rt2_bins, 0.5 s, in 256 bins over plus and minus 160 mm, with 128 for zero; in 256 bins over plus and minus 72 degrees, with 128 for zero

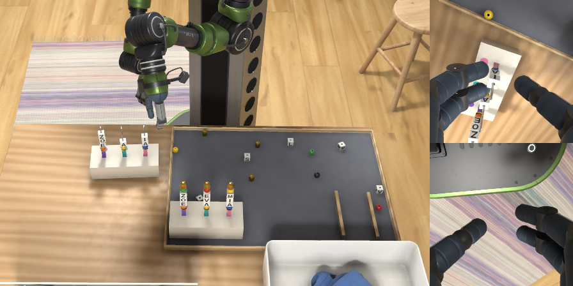R 74 -199 505, 0 0 -100, 100 0 0, 27, tips 0 -23 145, 12 22 147, -12 22 147. L 490 249 1001, 0 0 -100, 55 84 0, 24, tips 0 21 145, 12 -20 146, -12 -20 147. Base. Camera 1283 1043 2102, -54 -42 -73, -63 78 2

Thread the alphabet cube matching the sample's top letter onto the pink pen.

0 128 128 128 128 128 128 200 128 128 128 128 128 128 128 128 128 59 194 127 128 128 163 207 128 128 128 128 128 128 128 128 128 128 128 128
